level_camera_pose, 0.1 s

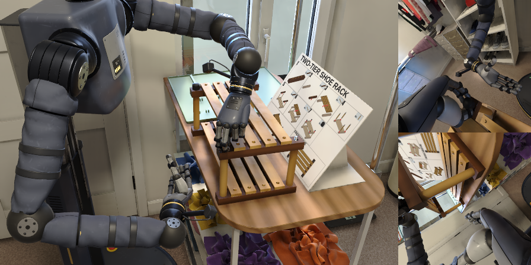R -64 677 882, -20 -56 80, 32 74 60, 96, tips 15 -12 123, 21 106 124, 4 106 125, -13 107 122, -28 104 102. L 67 605 874, -1 100 0, 37 0 93, 18, tips 16 -30 124, 25 -64 126, 7 -61 125, -10 -43 56, -22 -42 51. Base. Camera 806, 0 55 84, 100 1 0
R484669471480444580532574560096t500500500i500500500m500500500r500500500l500500500 L517651469499600500537500593018t500500500i500500500m500500500r500500500l500500500 B500500500

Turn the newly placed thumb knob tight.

L517651469499600500528500596018t501501500i500498500m500499500
